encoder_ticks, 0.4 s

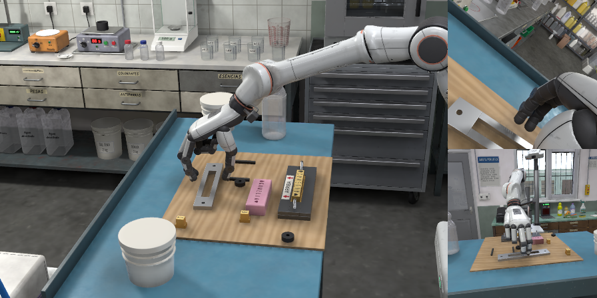R joints 9 25 87 10 37 -39, 771 -53 48, 3 0 -100, 99 12 3, 63, tips 21 24 177, 34 108 178, 9 108 178, -14 57 94, -30 56 85. Torso joints 436. Base. Camera 359 1329 795, 23 -87 -43, -97 -24 -4
2152,2334,3040,2161,2466,1605,63,21,24,177,34,108,178,9,108,178,-14,57,94,-30,56,85,436,0,0,2048

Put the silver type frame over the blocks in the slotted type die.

2148,2343,3043,2168,2451,1610,61,21,26,177,34,107,178,9,107,178,-14,57,94,-30,55,85,436,0,0,2048
